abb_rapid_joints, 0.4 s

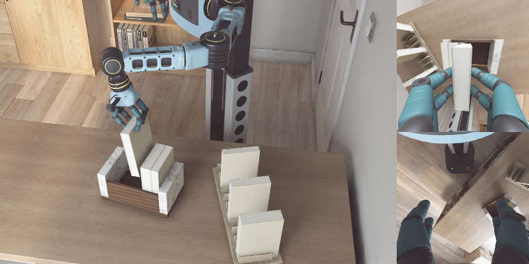R joints 124 10 -79 101 127 -98 7, 282 46 507, 0 0 -100, 0 100 0, 112, tips 19 -66 131, 19 66 131, -19 66 131, -19 -66 131. L joints 95 49 -93 72 -94 102 -31, 536 372 321, -13 17 -98, 58 -79 -21, 23, tips 19 18 131, 19 -21 131, -19 -21 131, -19 19 130. Torso joints 804. Base. Camera 1014 1473 1299, -42 -64 -65, -84 55 0
T_ROB_R: MoveAbsJ [124.1,9.8,-79.2,101.4,126.6,-97.7,7.5], vmax, fine, tool0;
T_ROB_R: g_MoveTo 111.7;
T_ROB_R: Set_thumb [18.6,-65.8,131.2];
T_ROB_R: Set_index [18.6,65.7,131.2];
T_ROB_R: Set_middle [-18.6,65.7,131.2];
T_ROB_R: Set_ring [-18.6,-65.7,131.2];
T_ROB_L: MoveAbsJ [94.8,49.4,-92.7,72.4,-93.6,102.2,-31.4], vmax, fine, tool0;
T_ROB_L: g_MoveTo 23.2;
T_ROB_L: Set_thumb [18.7,18.4,130.8];
T_ROB_L: Set_index [18.6,-21.0,131.1];
T_ROB_L: Set_middle [-18.6,-20.8,131.2];
T_ROB_L: Set_ring [-18.6,18.8,130.5];
Set_torso [803.7];
Set_base [0.0,0.0,0.0];

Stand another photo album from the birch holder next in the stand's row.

T_ROB_R: MoveAbsJ [124.1,9.9,-79.2,101.7,126.6,-97.7,7.6], vmax, fine, tool0;
T_ROB_L: MoveAbsJ [86.5,49.3,-94.8,71.8,-96.4,92.6,-30.7], vmax, fine, tool0;
T_ROB_L: g_MoveTo 8.2;
T_ROB_L: Set_thumb [18.6,-6.7,119.1];
T_ROB_L: Set_index [18.6,16.9,109.2];
T_ROB_L: Set_middle [-18.6,17.1,109.3];
T_ROB_L: Set_ring [-18.6,-16.0,110.8];
Set_base [0.1,0.0,0.0];
